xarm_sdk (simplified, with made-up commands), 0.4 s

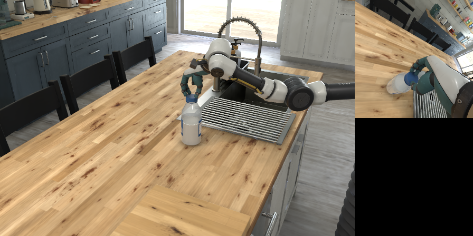R 660 -458 1132, 4 -3 -100, 42 -91 4, 23, tips 7 32 122, 26 70 125, 6 69 122, -10 42 59, -21 40 53. Camera 1082 724 1710, -26 -84 -48, -96 30 -1
arm.set_servo_cartesian([660.4, -458.1, 1132.3, 177.7, -1.2, 24.7])
arm.set_gripper_position(202)
arm.move_thumb(7.3, 31.6, 121.7)
arm.move_index(25.7, 69.8, 125.1)
arm.move_middle(5.8, 69.0, 122.5)
arm.move_ring(-10.3, 41.6, 59.1)
arm.move_little(-21.4, 40.5, 53.5)

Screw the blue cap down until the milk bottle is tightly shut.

arm.set_servo_cartesian([658.8, -456.7, 1104.6, 179.7, 0.1, 23.7])
arm.set_gripper_position(247)
arm.move_thumb(15.2, 26.6, 123.7)
arm.move_index(23.5, 67.9, 125.2)
arm.move_middle(5.7, 70.5, 124.4)
arm.move_ring(-10.4, 41.3, 61.0)
arm.move_little(-21.0, 40.1, 55.4)
